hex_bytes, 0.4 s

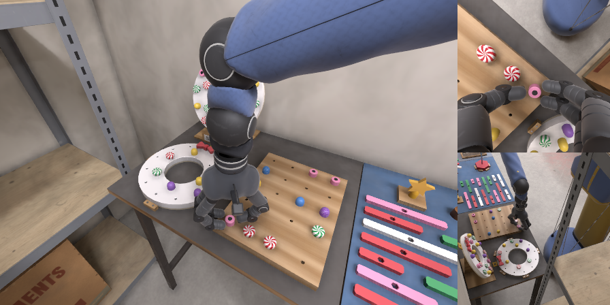R 2 436 294, 0 100 1, -100 0 -8, 24, tips 0 -24 159, 15 23 160, -15 23 160. Base. Camera 1263, 0 62 78, 100 1 0

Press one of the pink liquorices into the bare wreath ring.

7FC801818800800800E7F8008458038007C68018007BF7FF800800800
